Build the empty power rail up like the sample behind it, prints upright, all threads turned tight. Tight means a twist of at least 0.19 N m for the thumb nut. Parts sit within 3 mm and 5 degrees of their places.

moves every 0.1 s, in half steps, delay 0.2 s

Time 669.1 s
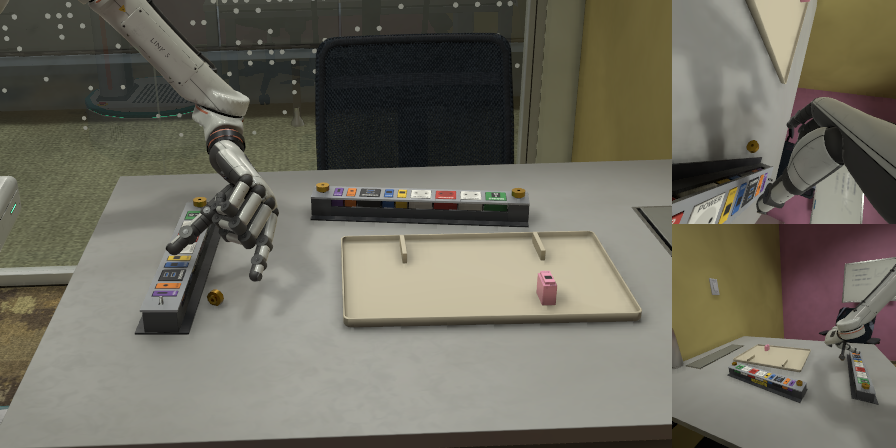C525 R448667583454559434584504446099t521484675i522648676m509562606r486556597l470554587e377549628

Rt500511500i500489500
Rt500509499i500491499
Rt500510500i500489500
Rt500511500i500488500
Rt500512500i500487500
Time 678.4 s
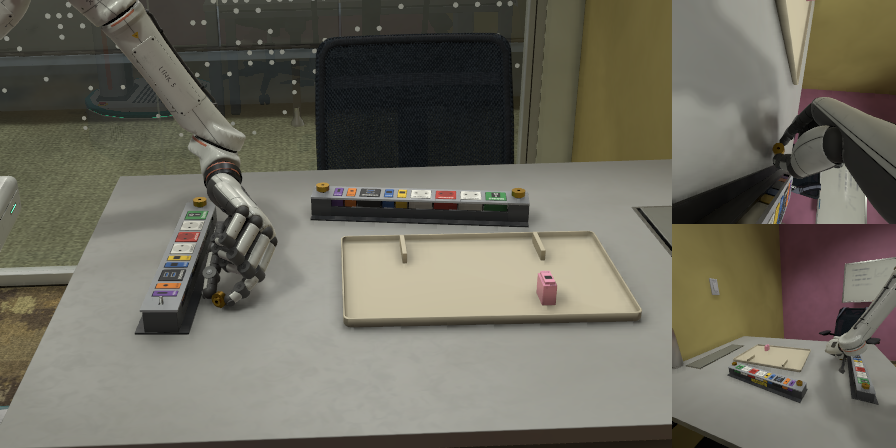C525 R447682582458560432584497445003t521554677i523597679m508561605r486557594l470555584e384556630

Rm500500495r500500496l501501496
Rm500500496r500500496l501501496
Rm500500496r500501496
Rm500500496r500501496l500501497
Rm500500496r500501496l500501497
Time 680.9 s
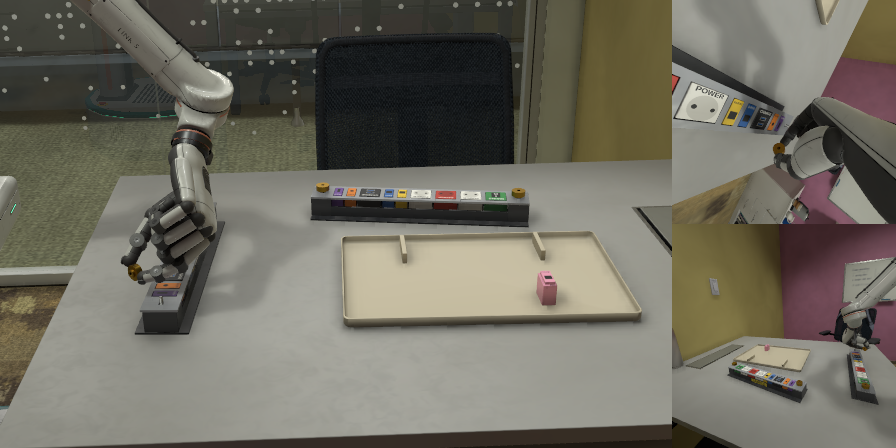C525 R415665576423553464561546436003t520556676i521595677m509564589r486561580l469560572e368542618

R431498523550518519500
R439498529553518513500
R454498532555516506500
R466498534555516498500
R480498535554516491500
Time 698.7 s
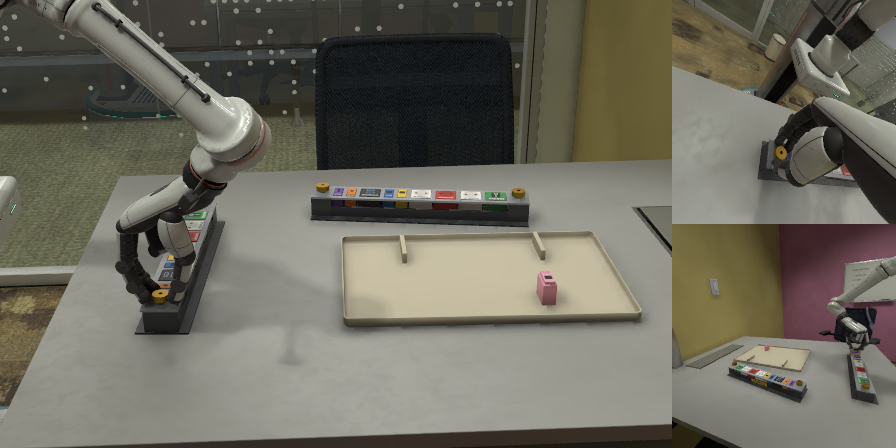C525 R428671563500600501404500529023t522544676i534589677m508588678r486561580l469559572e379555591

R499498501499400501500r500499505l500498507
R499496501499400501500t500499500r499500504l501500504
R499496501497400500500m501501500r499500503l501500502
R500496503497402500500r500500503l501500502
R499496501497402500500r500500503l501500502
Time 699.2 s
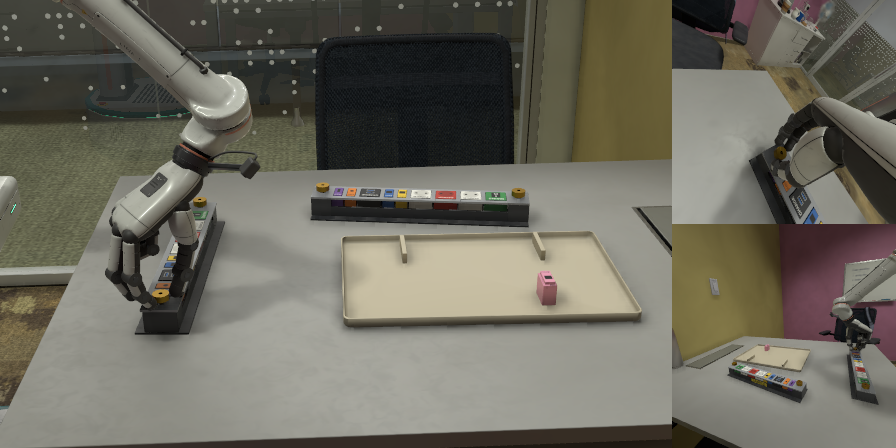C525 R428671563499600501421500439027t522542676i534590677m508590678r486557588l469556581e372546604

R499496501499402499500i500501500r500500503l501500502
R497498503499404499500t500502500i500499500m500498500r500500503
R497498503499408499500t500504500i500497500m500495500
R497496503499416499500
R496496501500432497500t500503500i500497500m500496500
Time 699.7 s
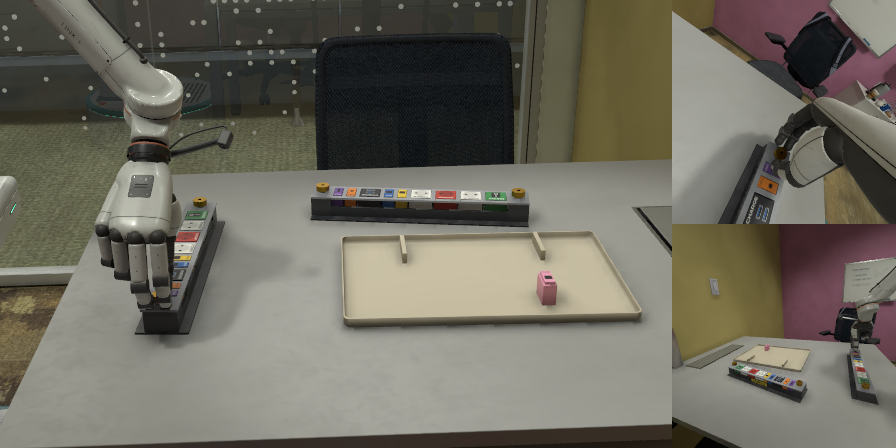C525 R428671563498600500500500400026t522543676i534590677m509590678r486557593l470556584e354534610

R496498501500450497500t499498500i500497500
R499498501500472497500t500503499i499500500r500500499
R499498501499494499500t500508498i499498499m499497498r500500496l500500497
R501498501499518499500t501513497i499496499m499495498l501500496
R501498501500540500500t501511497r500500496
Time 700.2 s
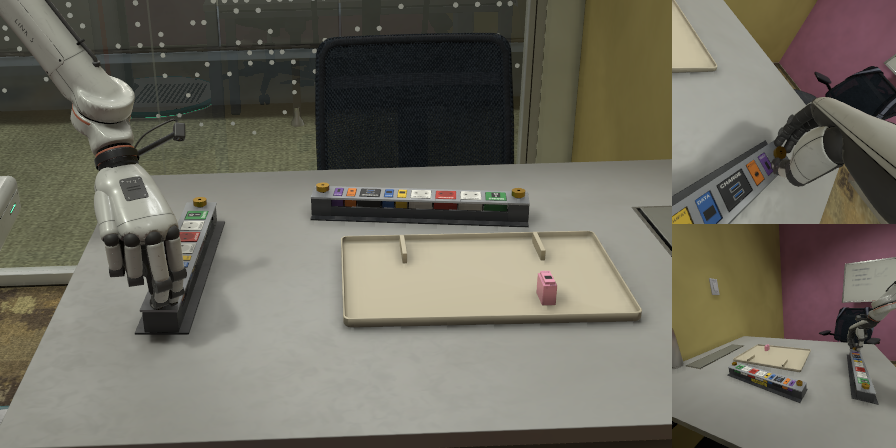C525 R427671564499600500545500411020t522546676i534587678m509586678r486557593l470556584e342530610

R501498499500560500500t501511497i499495499m500494498r500500496l501501496
R501498499500576500500i499494498r500500496
R501498499500586500500m500494498r500501496l500501497
R501498499500594500500t502512497r500501496l500501497
R501498499501598501500
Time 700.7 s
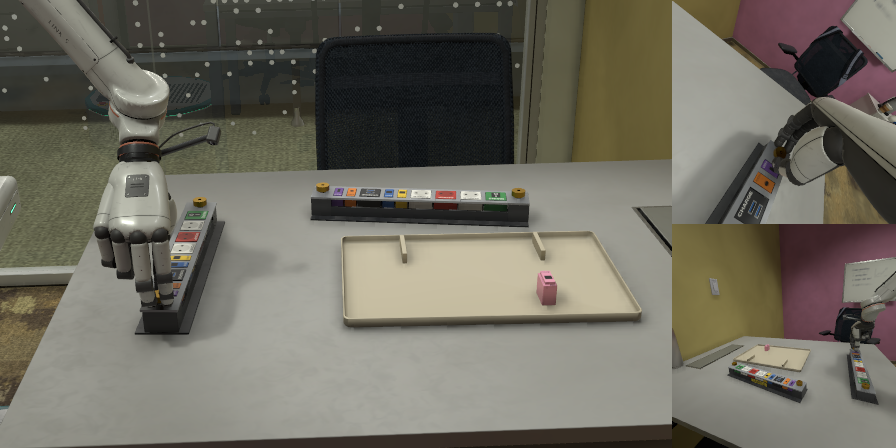C525 R428671564500600499495499400017t521547676i533586677m509585677r486557586l470557578e350533611

R501500499501598501500i499496499r499501496l500501497
R501500499501598501500
R500498497501600501500r499502498l500501497
R500500497503598500500
R500500497503600500500r500502499
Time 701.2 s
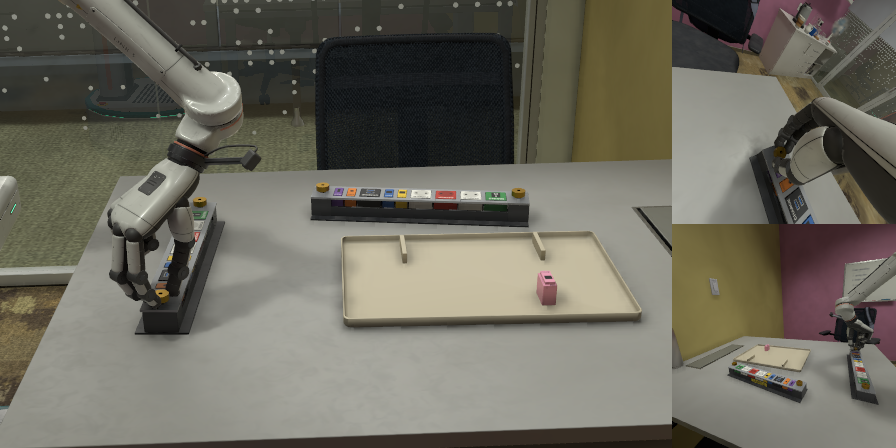C525 R428671564500600499417499444017t521547676i533586678m509585678r486558581l469559574e370544606

R497498497503598500500
R497500497501600499500
R497500497501598499500
R497498497501592499500t501509498i500496499m500496498r500501499
R496498498501578499500t500503499i500499499m500499499
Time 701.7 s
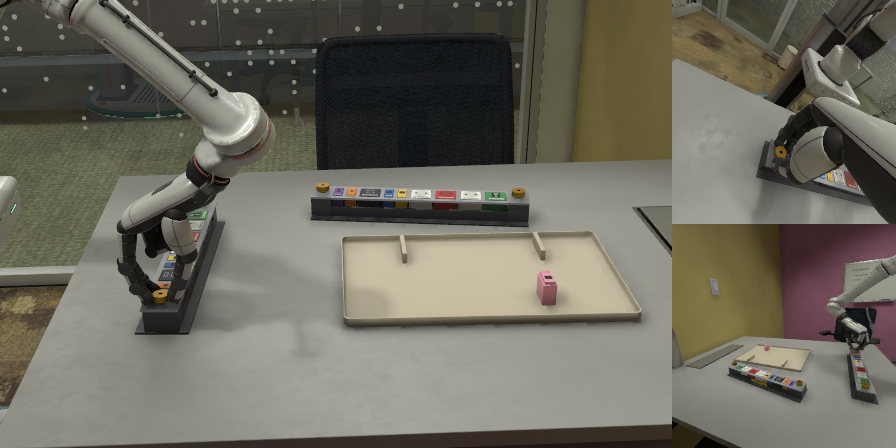C525 R428671563499600499406500533017t521547676i533586678m509585678r486560580l469559572e379554594

R496498498503558497500t500499500i500501500m500501500r500499500
R497498500503532497500i500502500m500501500r500499500
Rt501499500i500503500m500502500
R497498500501502499500t501498500i500503500m500502500
R497498500t500498500m500502500
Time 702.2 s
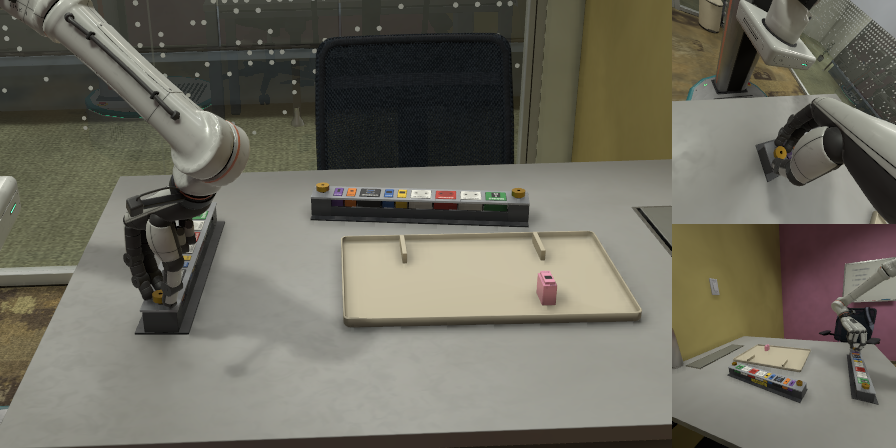C525 R428671563499600500436500577021t521545676i534588678m509587678r486560580l469559572e376555585

Rt500498500
Rm500502500r500499506l501497503
R499500501500496500500m500502500r500498505l501497508
R499500501500476500500t500499500i500501500r500498510l500498506
R499498501500454500500m500501500l500499503
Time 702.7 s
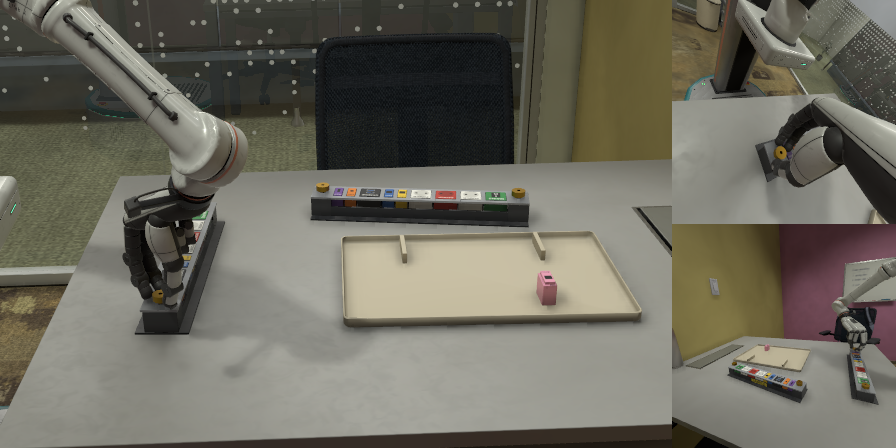C525 R428671563500600501436499577026t521543676i534590678m509590678r486559583l469557574e376555585

R499498501499432499500r500499506l500500502
R500498503499414499500l501500502
R500498503499404501500r500500503l501500502
R500498503497402503500l501500502
R500496503497402500500l500500503
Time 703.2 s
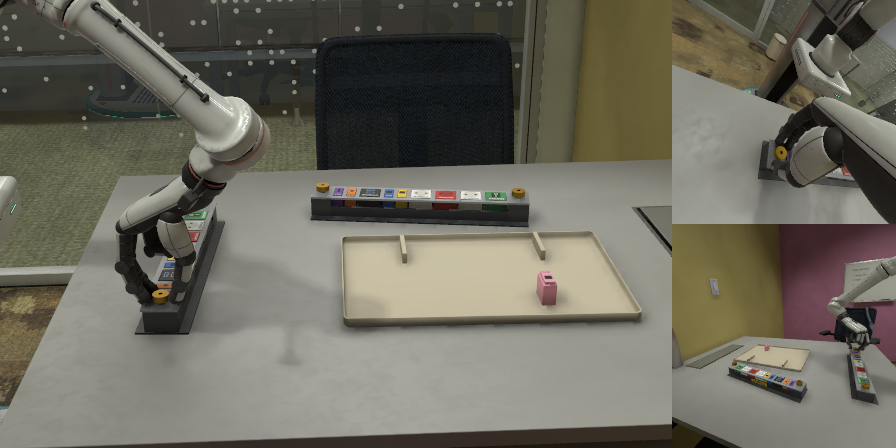C525 R428671563501600501404500528027t521542676i534591678m509591678r486557592l469556580e378555591

R499496501497400500500
R499496501499400501500l500500502
R499498501499402501500
R499498501497400500500
R497496503497402500500
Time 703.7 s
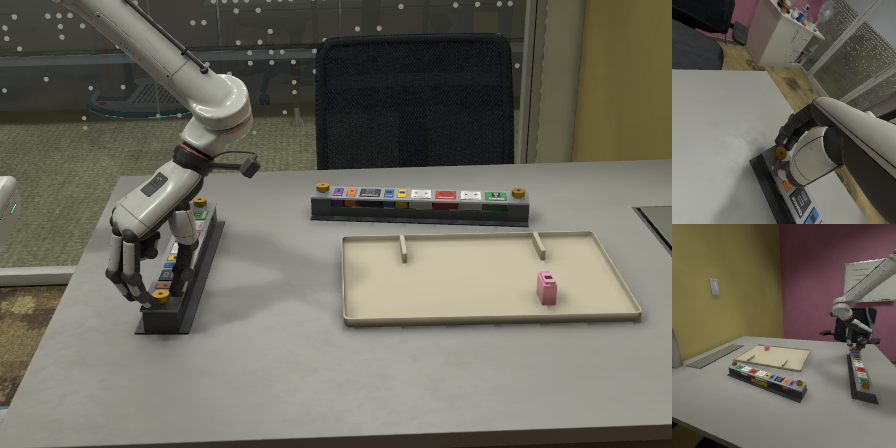C525 R428671563499600501420500440028t521542676i534591678m509591678r486557594l470556584e372546604

R497496503499404499500
R497496503499404499500t500502500i500499500m500497500
R497496503499410499500t500504500i500497500m500495500
R497498503500416497500m500495500
R496498501500432497500t500504500i500497500m500496500
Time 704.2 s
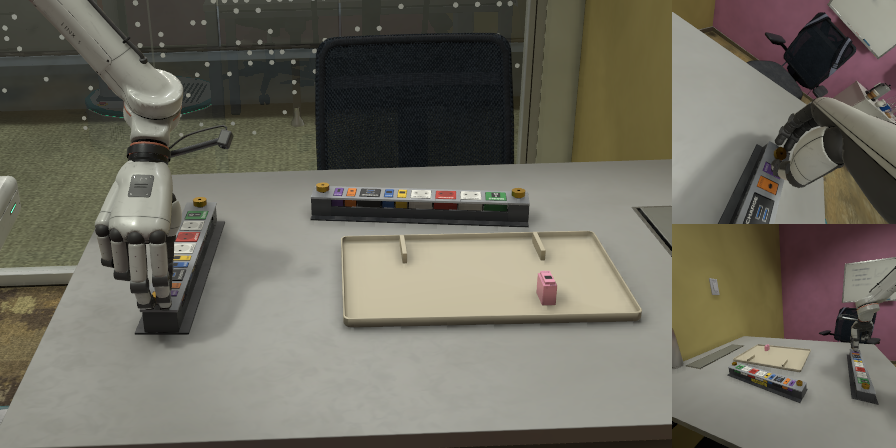C525 R428671563499600500500500400026t521543676i534591678m509590678r486557594l470556584e354534610

R496498501500452497500t500499500i500497500
R499498501499474499500t500499500i500501500m500499500
R499498501500494500500t501504499i499500500m500497499r500500499l501500499
R501498501501518499500t501510498i499497499m500495498r500500496l501501496
R503498500500540497500t501513497i499495499m500494497
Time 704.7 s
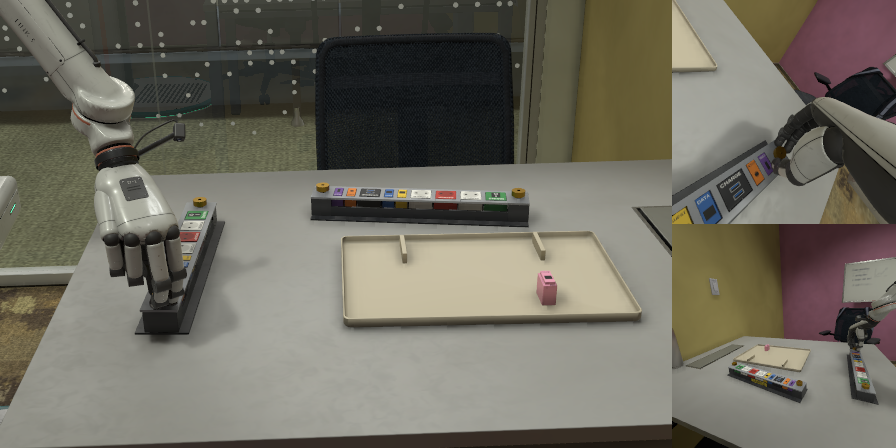C525 R427671564499600499545500411020t521545676i534588678m509586678r486557594l470556584e342530610

R503498500499562499500m499494497r500500496l501501496
R501498499500578500500t502512497i500495499m499492497r499500496l501501497
R501498499501588501500r499500496l500501497
R501498499501596501500r500501496l500500497
R501500499500598503500t503513496m500495498r500501496l500501497
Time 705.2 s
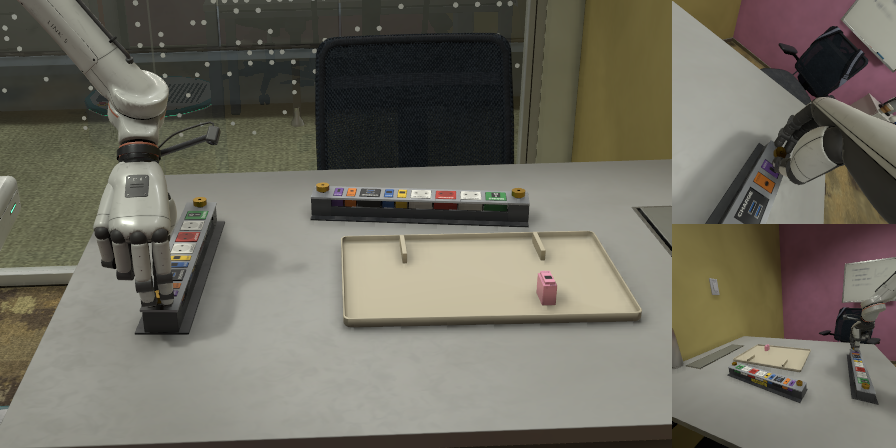C525 R428671564500600500495500400016t520548676i533586678m508584677r486557588l470557578e350533611

R501500499500598503500
R501500499501600501500t503511497i499497499r500501496l500501497
R500498497501600501500l500501497
R500498497501600501500r500501497
R499500499501600499500r499502498
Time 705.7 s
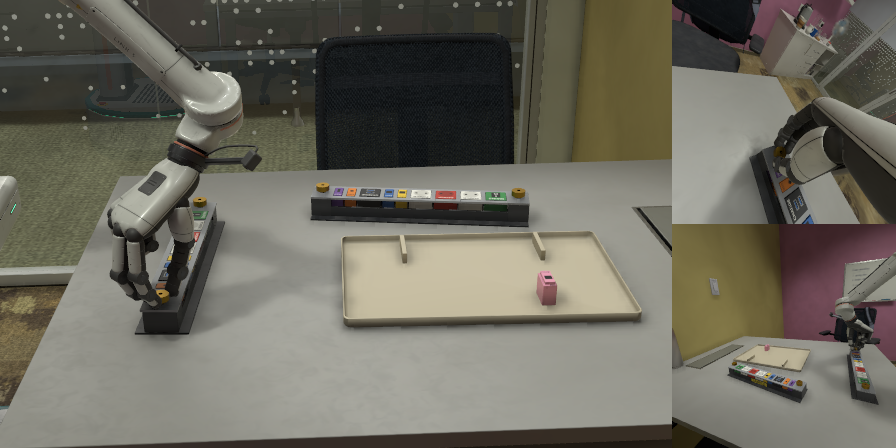C525 R428671564500600499417499444015t521548676i534586678m508584678r486558582l469559574e370544606

R497500497501600499500
R497498497503598500500
R497498497503598500500
R496498498501594499500t502508498i499497499m500496499r500501499
R496498498501578499500t501503500i500499500m500499500r500501500
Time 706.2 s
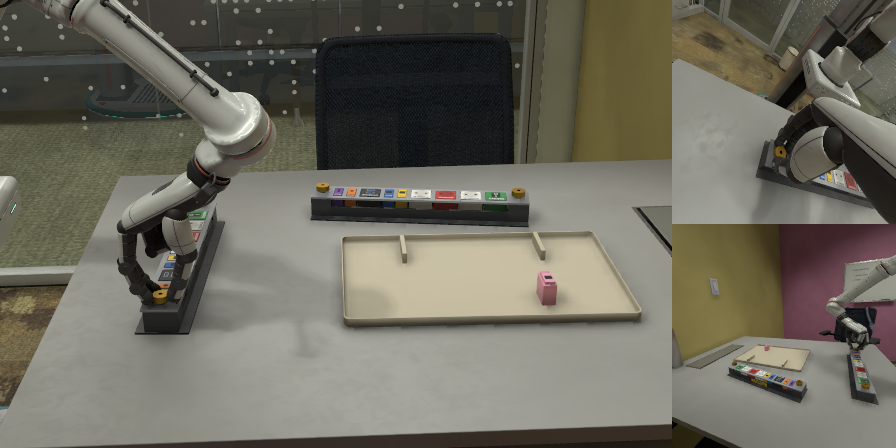C525 R428671563499600499405499533015t521548676i533586678m508584678r486560580l469559572e379555594

R496498498503560497500t500499500i500501500m500501500r500499500
R497498500503534497500i500502500m500501500r500499500
R497498500501508499500t500499500i500502500m500502500
R499500501500478500500t500498500i500503500m500502500
R499500501500454500500t501496500i500503500m500504500
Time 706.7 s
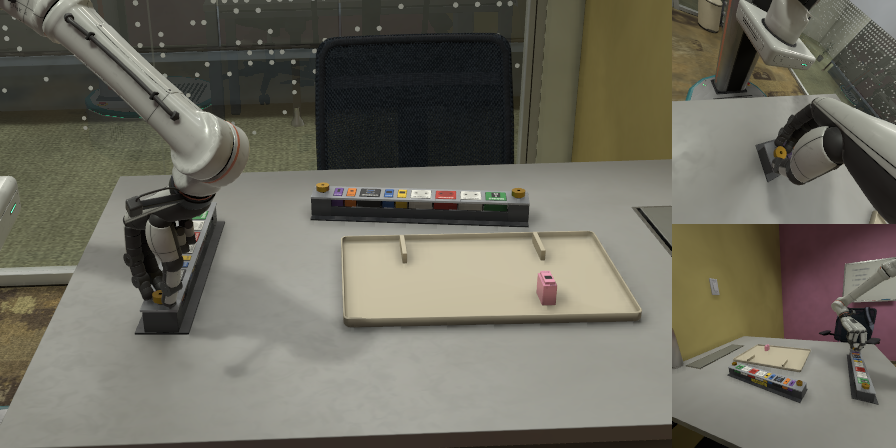C525 R428671563499600500436499577019t521546676i533588678m508586678r486559580l469559572e376555585

R499498501499430499500t501497500i500501500
R500498503499414499500r500500501l500500501
R500498503500404500500i500501500m500502500r500497504l500499502
R500498503499402501500t500499500i500501500r500498508l501497508
R500496503499402501500l501498505
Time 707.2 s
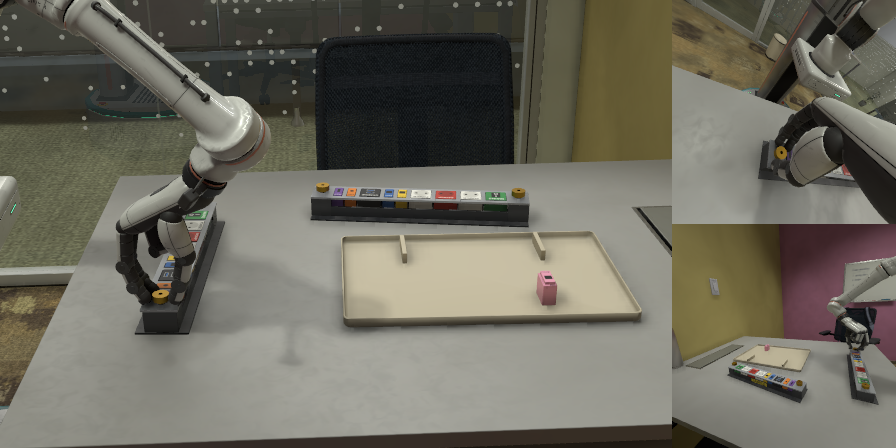C525 R428671563501600501404500529026t521543677i533590678m508590678r486559580l469559573e378555591

R497496503499402501500r500500504l501497505
R497498503497400500500r500500503l501498504
R499498501497402500500r500500503
R500496503497400500500r500500503
R497496503497402500500r500500503l500500502
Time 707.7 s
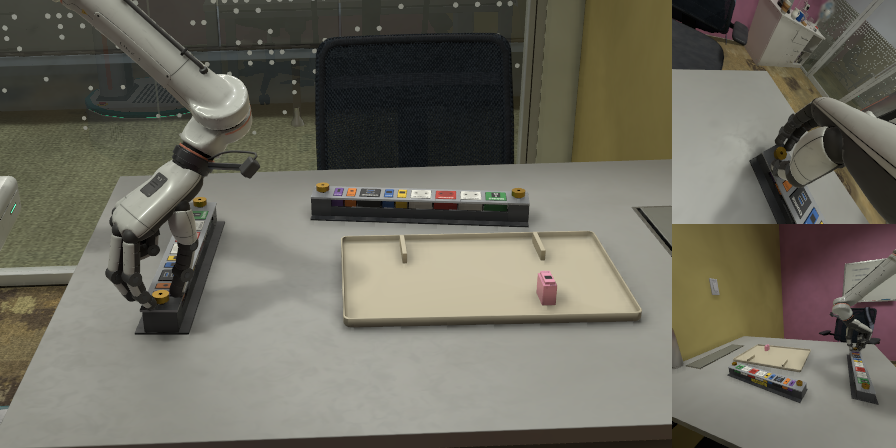C525 R428671563500600501420500440027t521542676i533591678m509591678r486557589l470555581e372546604

R497496503499404499500r500500503l500501502
R497498503499404499500t500502500i500498500m500497500l500501502
R496498501499410499500t500505500i500496500m500495500
R496498501499418499500m500495500
R496498501500434497500t500504500i500496500m500496500
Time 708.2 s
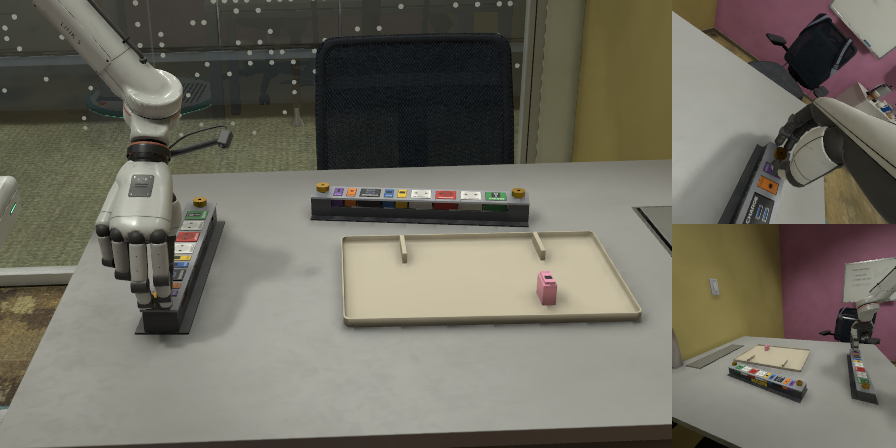C525 R428671563499600500501500400025t521543677i533590678m509590678r486557593l470555584e354534610

R496498501500450497500t500503499i500500499m500499499
R496498501501474499500t500508498i500498499m500497498r500501497l501501497
R499498501501496499500t500512496i499496498m500495497r500500496l501501496
R500498500499520499500i499494499r500500496
R501496499499540499500t500511497i499493499m500494498r500500496l501501496
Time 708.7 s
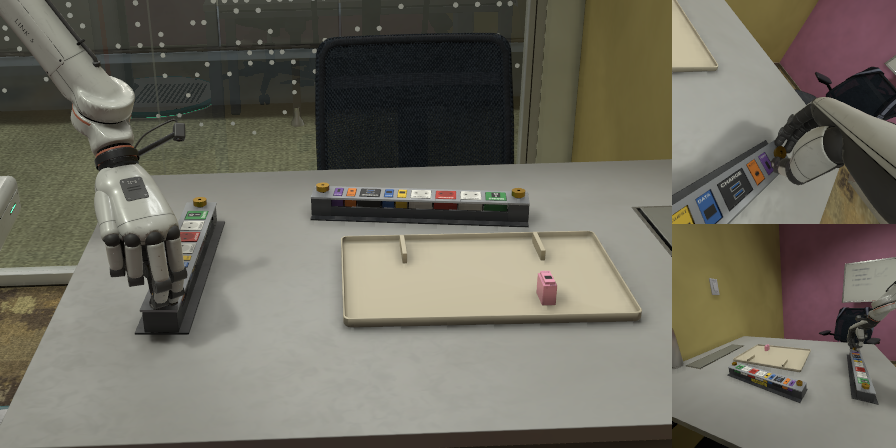C525 R427671564499600500545500411018t522547676i534587677m509586678r486557592l470556583e342530610

R501496499500560500500t501511497i499494499r500500496
R501498499500576500500r500500496l500501497
R501498499500588500500r499501496l500500497
R500498500501596501500
R500498500501600501500r500501496l500501497
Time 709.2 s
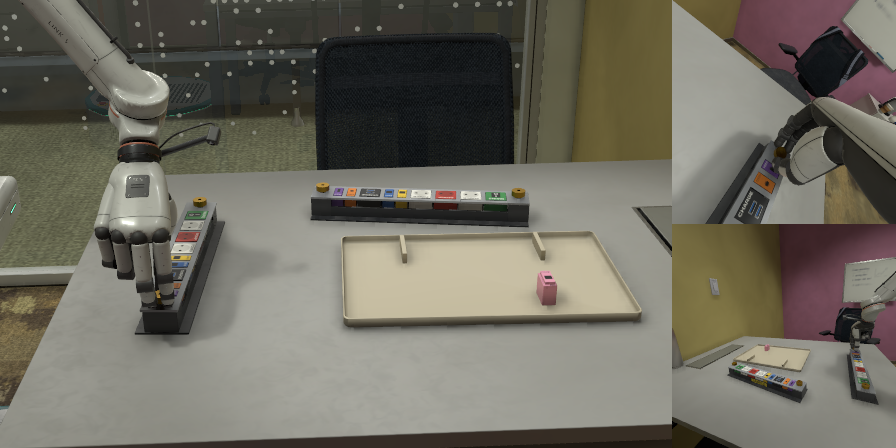C525 R428671564500600499496499400017t521547676i533585678m509585678r486557586l470557577e350533611

R501498499501598501500
R499498499501600501500r500501497l500501497
R499498499501600501500
R499498499501600501500r499502498l500501499
R499498499503598500500
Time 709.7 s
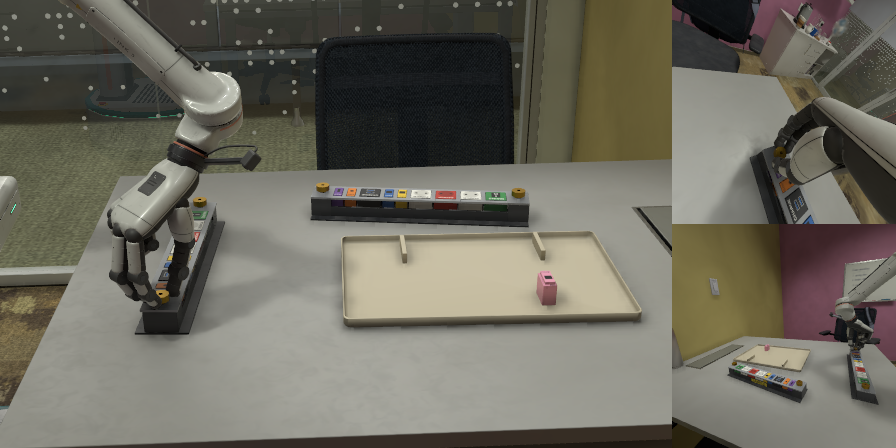C525 R428671564500600499417500444017t521547676i533585678m509585678r486558581l469559573e370544606

R499498499503598500500
R497498497501600499500
R496498498501596499500
R497498500503592497500t502509498i499496499m500496499r500501500
R497498500503578497500t501503499i500499499m500499499
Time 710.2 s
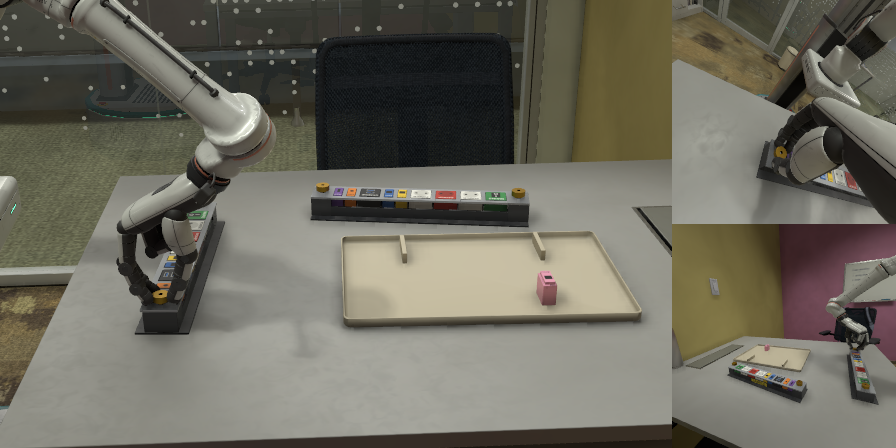C525 R428671563499600499406500534017t521547676i533586678m509585678r486560580l469560572e379555594

R497498500503560497500t500499500i500501500m500501500r500499500
R497498500501532499500i500502500m500502500r500499500
R497496500501510499500t500499500i500502500m500502500
Rt500498500i500503500m500502500
Rt500497500m500503500
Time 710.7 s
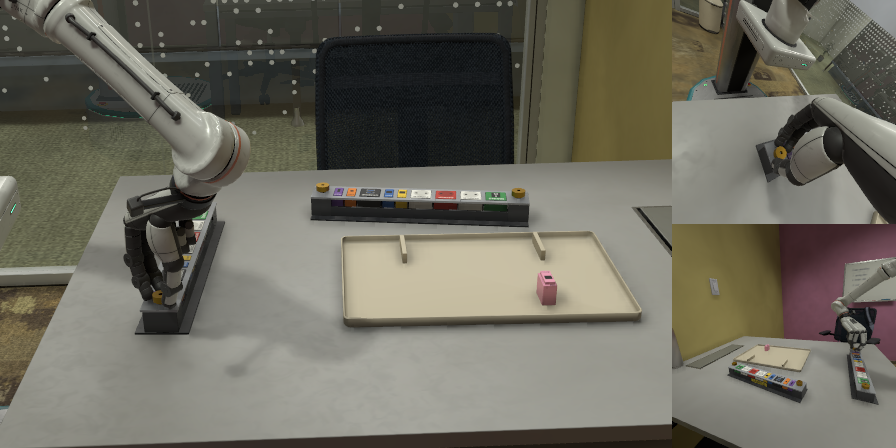C525 R428671563499600500436499577021t521545676i533587678m509587678r486559580l469560573e376555585

R499500501m500502500
Rt500499500i500501500m500502500r500498503l500500503
Rr500498509l501497507
Ri500501500m500501500r500499507l500498504
R497498500500488500500r500500504l501497506
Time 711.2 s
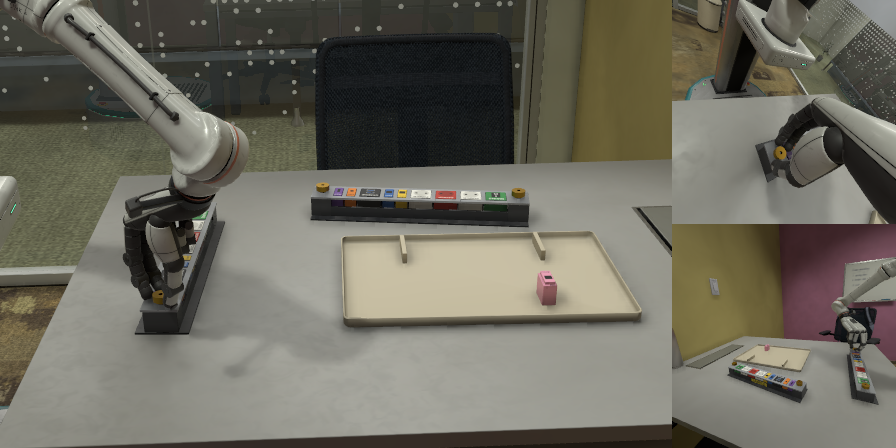C525 R428671563500600500436499577027t521542676i533590678m509590678r486558582l469559574e376555585

R497498500500466500500r500500503l501498505
R500498503500444500500l501499505
R500498503499422499500r500500503
R500498503499410499500r500500503l500500502
R500498503499404501500r500500503
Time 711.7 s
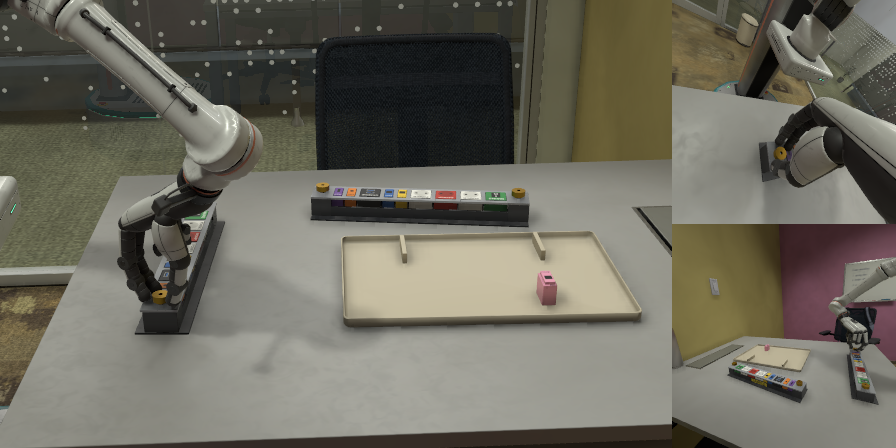C525 R428671563500600501415500553027t521542676i533591678m509591678r486557590l470555583e378556588

R499498501499402501500
R499496501497402500500l501500500
R499496501497402500500r500500501
R500496503497400500500
R500498503497402500500
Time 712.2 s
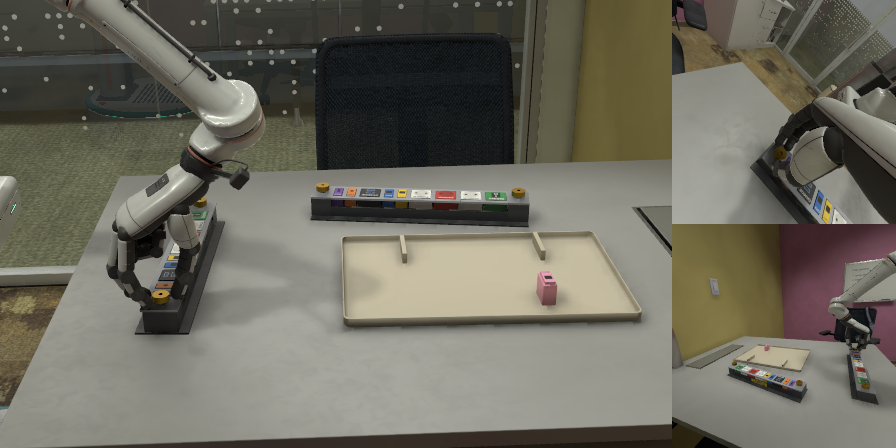C525 R428671563500600501407501464027t521542676i533591678m509591678r486557593l470555585e376549601

R497498503497400500500
R497496503497400500500
R497496503499402499500t500499500
R497498503499406499500t500504500i500496500m500495500
R496498501499412499500
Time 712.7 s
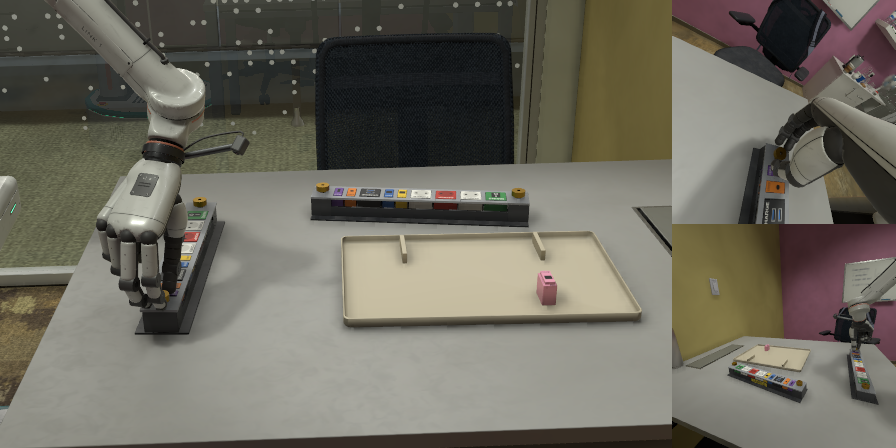C525 R428671563499600500474500404027t521542676i533591678m509591678r486557594l470555585e360537610

R496496501499424499500t500504500i500496500m500495500
R496498501500442497500t500501500i500501500m500500499
R499498501501462499500t500504499i500499500m500499499r500500498l500500499
R499498501501484499500t501509497i499497499m500497498r500500496l500500496
R500498500499508499500t501512496i499495498m500495498r500500496l501500496
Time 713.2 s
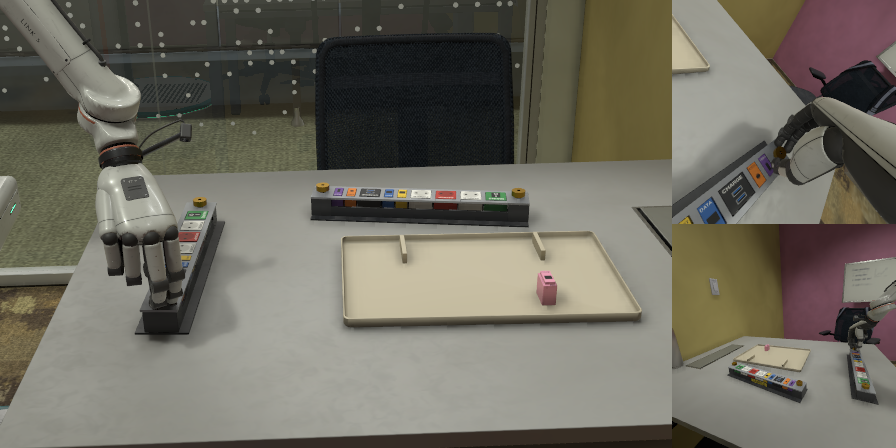C525 R427671564499600499542500409020t521546677i534588678m509586677r486557594l470555585e343531610

R500496500499530499500t500508498i499496499r500500496l501501496
R503496500500550500500m500496499r500500496l501501496
R501498499500568500500t501508498i500496499m500495499r500500496
R501498499500584500500t502510497r500501496l500501497
R501498499500592500500t503511497i499496499m499495498r500501496l500501497
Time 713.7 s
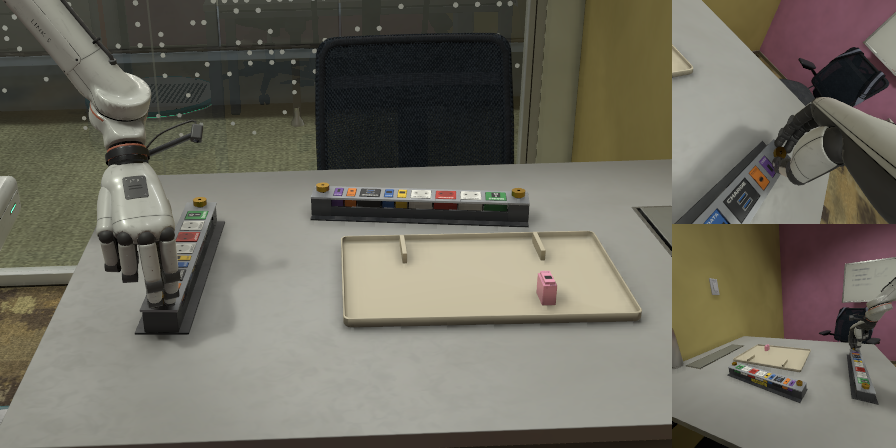C525 R428671564499600500520500402017t520548676i533586678m509585677r486557587l470556578e345531611

R501498499500596500500t503512497i499496499m499494498r499501496l500501497
R501498499501600501500r499501496l500501497
R501498499501598501500t503513497
R500498497501600501500i499495499r500502498l500501498
R499498499501598501500m500494498l500501499
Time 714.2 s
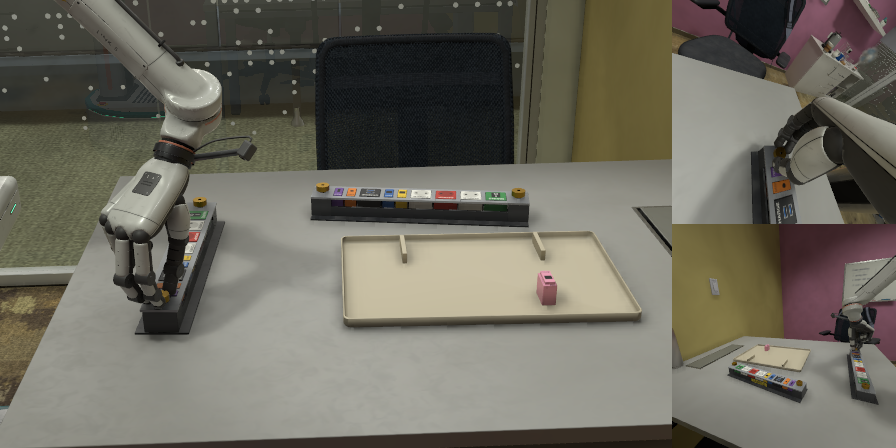C525 R428671564500600499436500423016t521548676i533585677m508584677r486558581l469558574e364540609

R499500499503598500500
R497500497503598500500t502511497r499502499
R497498497503598500500t502509497i499496498m500495498
R497500497501600499500t502508498i500497499m500496499
R497500497501598499500t502507498m500497498
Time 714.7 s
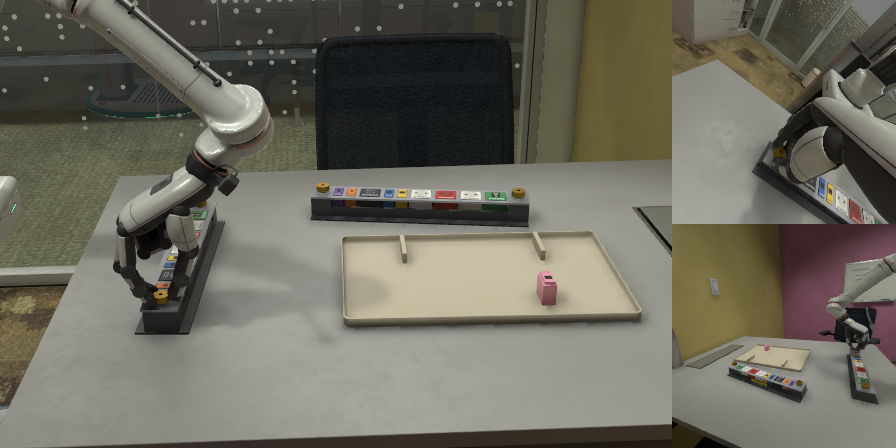C525 R428671563499600499400499505015t521548676i533585678m508584678r486561580l469559572e378552598

R496498498503586497500t501504499i500498500m500498499
R496498498503570497500t500501500i499500500m500499500
R496498498501546499500t500499500i499501500m500501500
R497498500501520499500t500499500i500502500m500502500
R497498500501492499500t501498500i500503500m500502500
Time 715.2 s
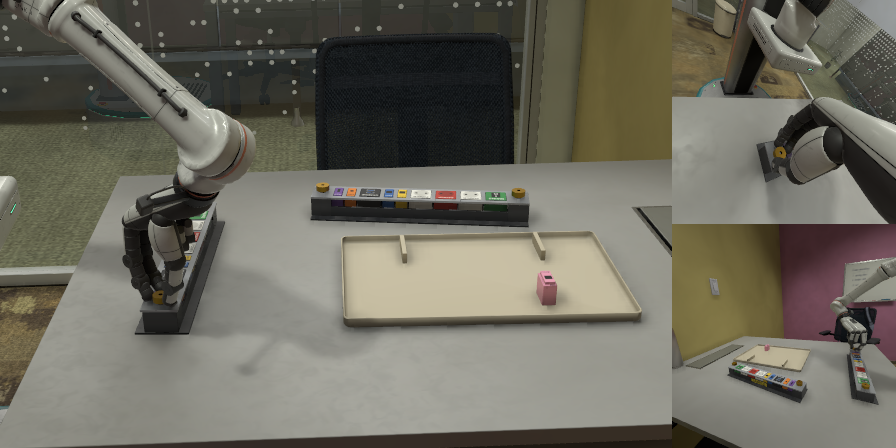C525 R428671563499600500433500574017t521546677i533586678m508585678r485561579l469559572e377555586

R499498501501466499500t501498500i500503500m500503500
R499500501501442499500t500497500i500503500m500504500
R499500501499422499500m500503500
R500498503497410500500t500498500m500502500r500498506l501498505
R500496503499402501500m500501500r501498505l500498504
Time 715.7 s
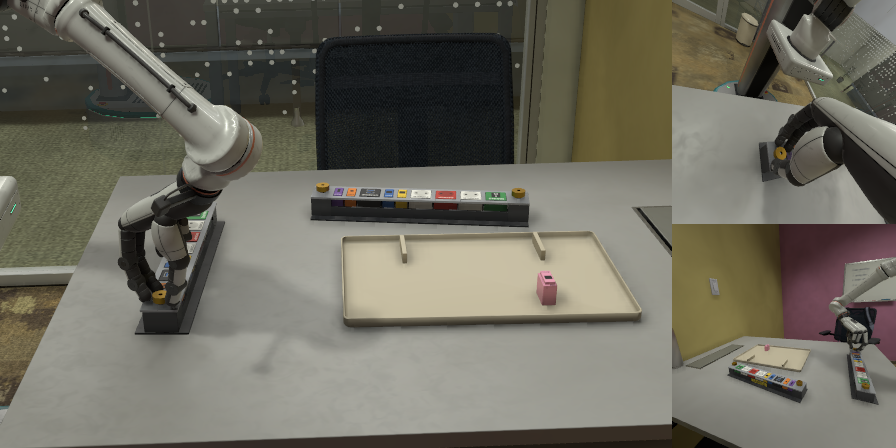C525 R428671563500600501415500553025t521543677i533590678m508589678r485561579l469559572e378556588

R500498503499400501500r501497509l500497508
R500498503497400500500r501500506l500499505
R500498503497400500500i500501500r499500505l501500504
R499496501497402500500r499500503l501500502
R499496501497402500500r499500503l501500502
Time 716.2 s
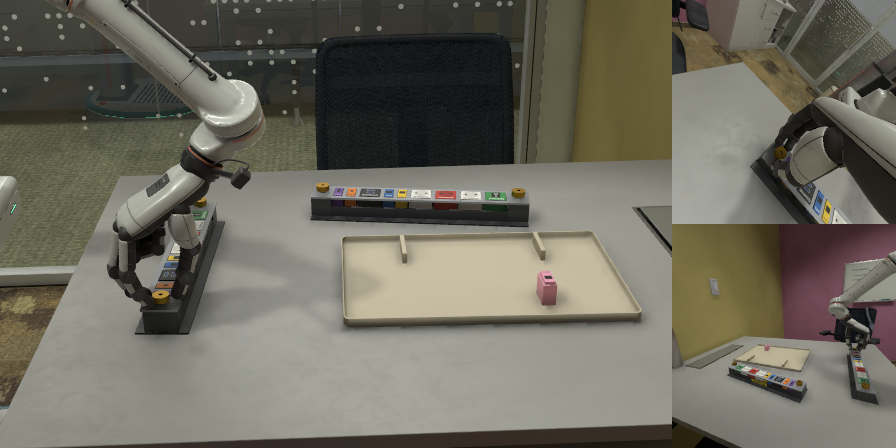C525 R428671563500600501407501464027t521542677i533590678m509591678r487558589l469556581e376549601

R497496503497400500500r500500502l501500502
R497498503497404500500r500499502l501500502
R497498503499404499500
R497498503500406500500t500505500i500495500m500495500l500499501
R496496501499414499500
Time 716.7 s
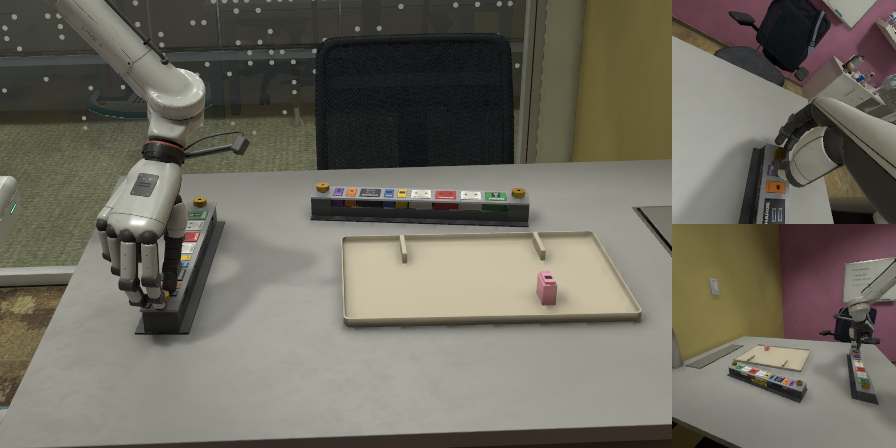C525 R428671563499600500474500403028t521542677i533591678m509591678r486558593l470556584e360537610

R496498501500426497500t500505500i500495500m500495500
R496498501500440497500i500499500m500499500
R497498500499462499500t500507498i500498499m500498499r500500497l501500498
R499498501499484499500t501512496i499495498m500496498r500500496l501501496
R499498501501508499500t501513496m500495498r500500496
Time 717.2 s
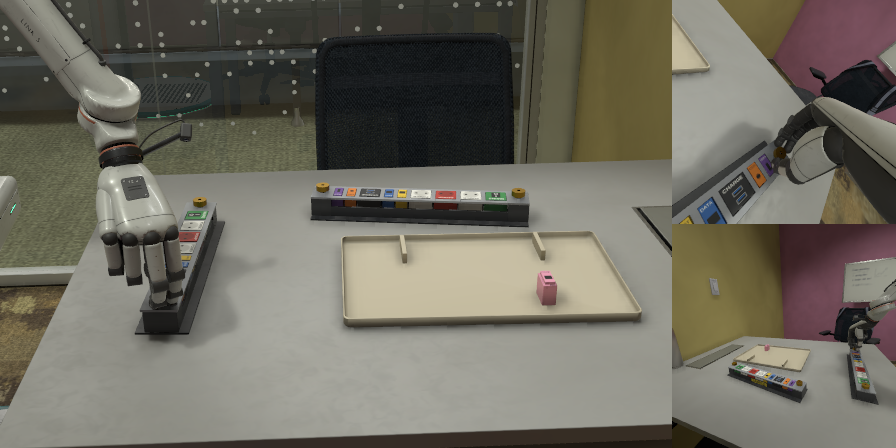C525 R428671564499600499542500409019t522546677i534587678m508586678r486557594l469555584e343531610

R500498500501530499500i499493498m500494498r500500496l501501496
R501498499499550499500r500500496l501501497
R501498499500570500500i499493498r500501496l501501497
R501498499500584500500t501513497r500501496l500501497
R501498499500592500500
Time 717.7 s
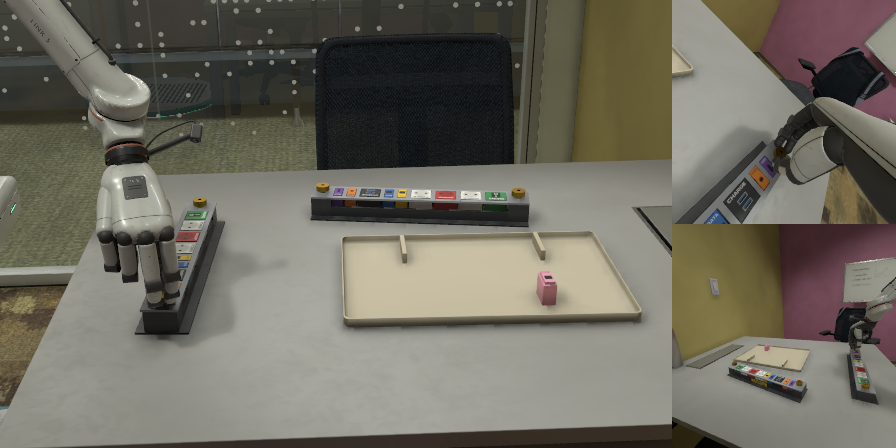C525 R427671564500600499519499402017t522547676i534586678m509585678r486557587l470557578e345531611

R501498499501594501500r500501496l500501497
R501498499501598501500
R500498500501598501500t502512496i499495499m500496498r500501497l500501497
R499498499501600501500t502511497i499496499r499502498
R500498497501600501500t501510497
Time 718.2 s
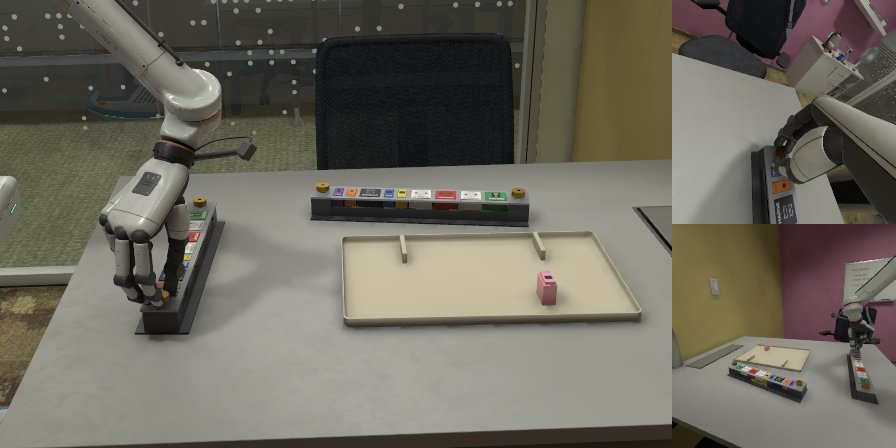C525 R428671564500600499436500423017t521547677i534585678m509585678r486558582l469559574e364540609

R499498499503598500500r499502499
R497498497503600500500
R497498497503600500500
R499498499503598500500
R496498498501598499500t502512497i499495498m500495498r500501499
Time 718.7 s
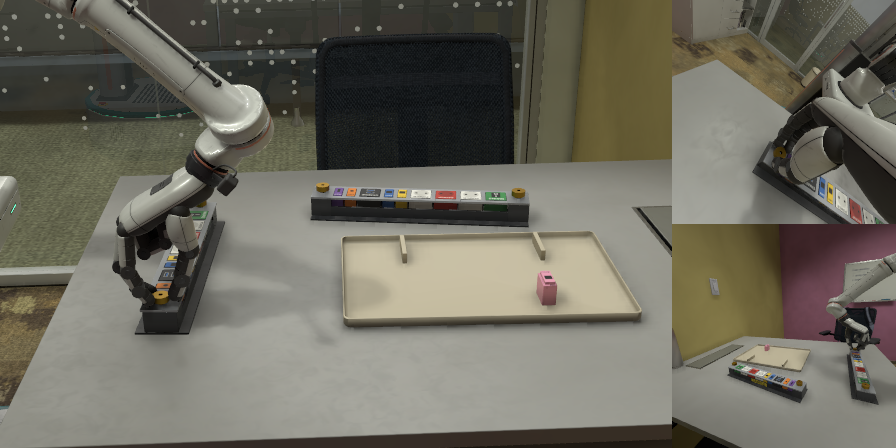C525 R428671563499600499400499506017t521547676i534586678m509585678r485560580l469559572e378552598

R496498498501586499500t501506498i499497499m500497499
R497498500503568497500t500501500i500501500m500501500r500499500
R497498500503546497500t500499500r500499500
Rt500499500i500502500m500502500
Rt500498500i500503500m500502500
